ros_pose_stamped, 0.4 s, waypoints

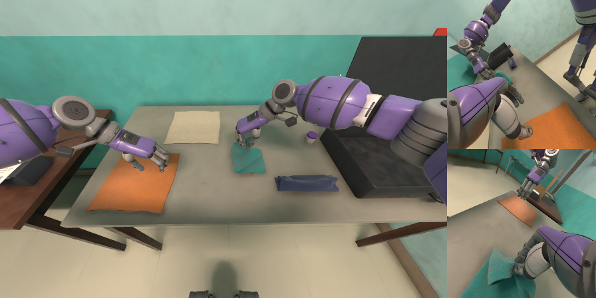R 547 -85 104, 0 -3 -100, -1 100 -3, 2, tips 14 33 125, 21 50 126, 8 50 126, -13 47 122. L 429 231 123, 0 -2 -100, 0 100 -2, 50, tips 15 -15 124, 21 -79 125, 4 -79 125, -13 -80 122. Base. Head 0 49. Camera 161 0 520, 66 0 -75, 0 -100 0
right_pose: {position: {x: 0.5473, y: -0.0845, z: 0.1035}, orientation: {x: -0.003, y: 1.000, z: -0.013, w: 0.000}}
right_gripper: {position: 0.0020}
right_thumb: {thumb_x: 0.0141, thumb_y: 0.0332, thumb_z: 0.1247}
right_index: {index_x: 0.0214, index_y: 0.0503, index_z: 0.1256}
right_middle: {middle_x: 0.0080, middle_y: 0.0501, middle_z: 0.1265}
right_ring: {ring_x: -0.0126, ring_y: 0.0472, ring_z: 0.1221}
left_pose: {position: {x: 0.4287, y: 0.2307, z: 0.1232}, orientation: {x: 0.000, y: 1.000, z: -0.009, w: 0.002}}
left_gripper: {position: 0.0497}
left_thumb: {thumb_x: 0.0150, thumb_y: -0.0146, thumb_z: 0.1242}
left_index: {index_x: 0.0210, index_y: -0.0792, index_z: 0.1253}
left_middle: {middle_x: 0.0041, middle_y: -0.0794, middle_z: 0.1254}
left_ring: {ring_x: -0.0126, ring_y: -0.0796, ring_z: 0.1220}
base: {forward: 0.0000, left: 0.0000, turn_left: 0.000}
head: {pan: 0.001, tilt: 0.852}

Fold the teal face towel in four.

right_pose: {position: {x: 0.5442, y: -0.1117, z: 0.0832}, orientation: {x: -0.001, y: 1.000, z: -0.028, w: 0.001}}
right_gripper: {position: 0.0000}
right_thumb: {thumb_x: 0.0186, thumb_y: 0.0643, thumb_z: 0.1116}
right_index: {index_x: 0.0192, index_y: 0.0343, index_z: 0.1178}
right_middle: {middle_x: 0.0050, middle_y: 0.0395, middle_z: 0.1202}
right_ring: {ring_x: -0.0125, ring_y: 0.0467, ring_z: 0.1219}
left_pose: {position: {x: 0.4291, y: 0.2306, z: 0.1235}, orientation: {x: -0.007, y: 1.000, z: -0.008, w: 0.001}}
left_thumb: {thumb_x: 0.0150, thumb_y: -0.0144, thumb_z: 0.1242}
left_index: {index_x: 0.0209, index_y: -0.0793, index_z: 0.1253}
left_middle: {middle_x: 0.0041, middle_y: -0.0790, middle_z: 0.1254}
left_ring: {ring_x: -0.0126, ring_y: -0.0798, ring_z: 0.1221}
base: {forward: -0.0001, left: -0.0002, turn_left: 0.000}
